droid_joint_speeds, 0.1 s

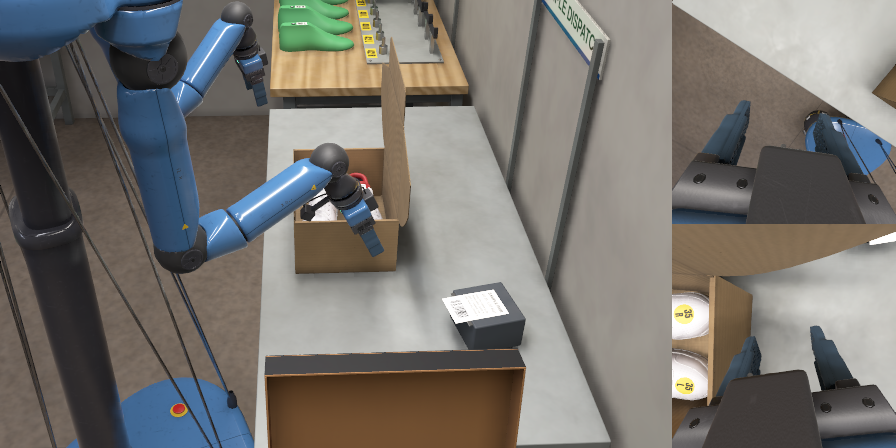R joints -10 -4 114 -6 -87 14, 487 -170 153, 40 -4 -91, -10 -100 0, 57. L joints 31 8 115 0 -109 -31, 445 438 222, 20 13 -97, 1 -99 -13, 72. Torso joints 786. Base. Camera -99 -1338 1137, 32 74 -59, 92 -39 1

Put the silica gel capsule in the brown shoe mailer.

[0.46, -0.19, 0.08, 0.18, 0.15, -0.43, 0.40, 0.01, 0.00, 0.00, 0.00, 0.00, 0.00, 0.24, 0.000, 0.000, 0.000, 0.00]
